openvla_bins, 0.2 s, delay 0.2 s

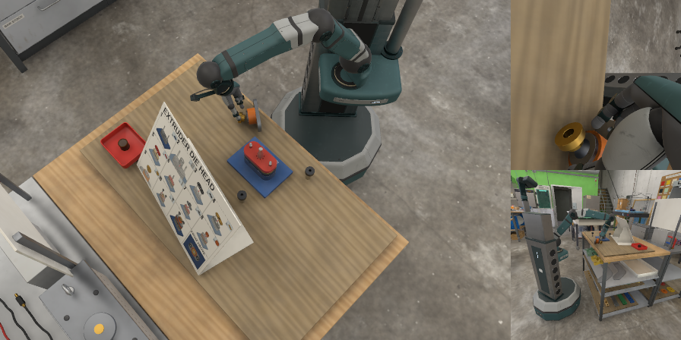R -52 -197 1460, 36 72 60, 15 -68 72, 33, tips 16 14 124, 16 79 126, 6 44 74. Base. Camera 2137, 1 -39 -92

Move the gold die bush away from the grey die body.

128 129 137 129 130 129 67 128 128 128 128 128 128 129 128 128 128 128 128
